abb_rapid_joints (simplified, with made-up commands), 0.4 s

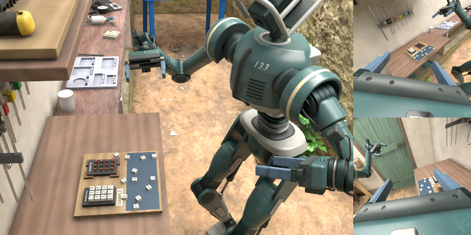R joints 14 40 12 126 -74 68 -26, 407 -175 304, 37 92 -14, 92 -39 -10, 110. L joints -5 59 52 109 125 -89 116, 355 389 356, 52 -80 -30, -82 -37 -44, 110. Torso joints 420. Base. Camera 815 779 900, -39 -70 -60, -88 47 3
T_ROB_R: MoveAbsJ [13.7,40.1,11.6,126.4,-74.5,68.0,-26.2], v10, fine, tool0;
T_ROB_R: g_MoveTo 110.0;
T_ROB_L: MoveAbsJ [-4.6,58.8,52.4,109.0,124.9,-89.0,116.2], v10, fine, tool0;
T_ROB_L: g_MoveTo 110.0;
Set_torso [419.8];
Set_base [0.0,0.0,0.0];

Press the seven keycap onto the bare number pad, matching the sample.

T_ROB_R: MoveAbsJ [13.5,40.2,12.0,126.6,-74.2,68.1,-26.3], v150, fine, tool0;
T_ROB_L: MoveAbsJ [-4.6,58.7,52.7,109.4,124.9,-89.0,116.5], v200, fine, tool0;
Set_base [42.9,41.0,-0.1];
